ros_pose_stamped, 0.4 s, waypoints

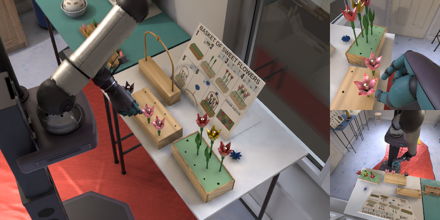R 347 98 981, 51 1 -86, 1 -100 0, 12, tips 15 28 125, 15 66 126, 6 43 74, -9 40 66, -22 39 60. Base. Camera 10 -904 2284, 26 57 -78, 91 -41 0
pose: {position: {x: 0.3474, y: 0.0979, z: 0.9807}, orientation: {x: -0.964, y: -0.007, z: -0.267, w: 0.002}}
gripper: {position: 0.0120}
thumb: {thumb_x: 0.0151, thumb_y: 0.0275, thumb_z: 0.1247}
index: {index_x: 0.0154, index_y: 0.0657, index_z: 0.1259}
middle: {middle_x: 0.0062, middle_y: 0.0434, middle_z: 0.0737}
ring: {ring_x: -0.0095, ring_y: 0.0397, ring_z: 0.0663}
little: {little_x: -0.0216, little_y: 0.0392, little_z: 0.0597}
base: {forward: 0.0000, left: 0.0000, turn_left: 0.000}

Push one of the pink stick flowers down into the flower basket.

pose: {position: {x: 0.3661, y: 0.0977, z: 0.9109}, orientation: {x: -0.964, y: -0.007, z: -0.267, w: 0.001}}
gripper: {position: 0.0121}
thumb: {thumb_x: 0.0145, thumb_y: 0.0267, thumb_z: 0.1247}
index: {index_x: 0.0154, index_y: 0.0654, index_z: 0.1259}
middle: {middle_x: 0.0061, middle_y: 0.0435, middle_z: 0.0738}
ring: {ring_x: -0.0095, ring_y: 0.0397, ring_z: 0.0664}
little: {little_x: -0.0214, little_y: 0.0392, little_z: 0.0598}
base: {forward: -0.0001, left: 0.0000, turn_left: 0.000}
